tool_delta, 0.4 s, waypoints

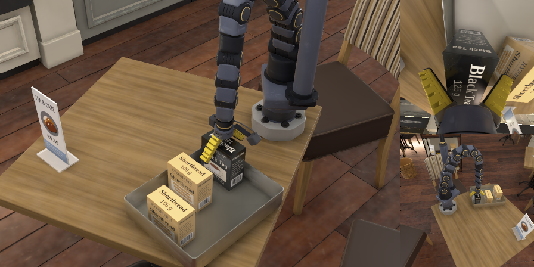R 66 928 1029, -1 100 5, -73 2 -69, 88. Camera 1776, 1 65 76, 100 -1 0

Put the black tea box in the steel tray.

R500500484498500500501
